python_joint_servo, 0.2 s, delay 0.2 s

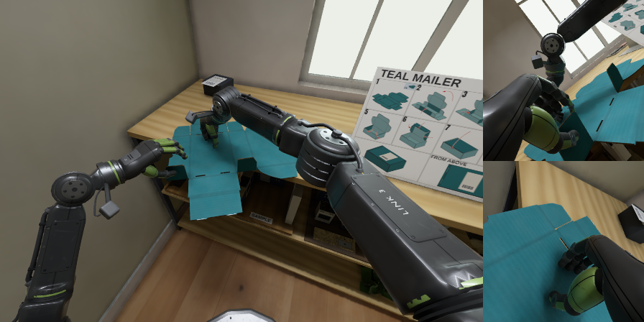R joints 85 -6 -83 37 74 -53 13, 662 88 877, 0 2 -100, 85 53 1, 41, tips 15 19 124, 21 73 125, 4 76 125, -12 77 122, -27 79 109. L joints 13 28 4 118 77 -59 -32, 488 163 934, 47 -52 -72, -48 53 -70, 41, tips 15 -18 125, 21 -74 125, 4 -75 125, -12 -75 122, -28 -77 109. Torso joints 339. Base. Camera 101 -2 1311, 72 -3 -69, -4 -100 0
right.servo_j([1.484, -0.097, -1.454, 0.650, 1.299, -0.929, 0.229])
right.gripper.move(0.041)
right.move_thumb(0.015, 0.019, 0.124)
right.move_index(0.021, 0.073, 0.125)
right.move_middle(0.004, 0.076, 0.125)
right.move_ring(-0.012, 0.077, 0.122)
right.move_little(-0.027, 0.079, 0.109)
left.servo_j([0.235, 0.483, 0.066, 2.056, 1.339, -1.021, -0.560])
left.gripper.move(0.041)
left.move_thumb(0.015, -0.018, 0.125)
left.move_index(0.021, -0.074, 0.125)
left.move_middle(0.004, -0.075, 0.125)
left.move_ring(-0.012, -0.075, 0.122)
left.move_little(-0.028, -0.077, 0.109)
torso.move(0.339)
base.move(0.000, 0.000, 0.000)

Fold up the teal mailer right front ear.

right.servo_j([1.464, -0.093, -1.466, 0.655, 1.284, -0.904, 0.240])
right.gripper.move(0.038)
right.move_thumb(0.015, 0.022, 0.124)
left.servo_j([0.341, 0.451, 0.007, 1.819, 1.390, -0.993, -0.727])
left.gripper.move(0.039)
left.move_thumb(0.015, -0.021, 0.125)
left.move_index(0.021, -0.074, 0.126)
left.move_little(-0.027, -0.076, 0.109)
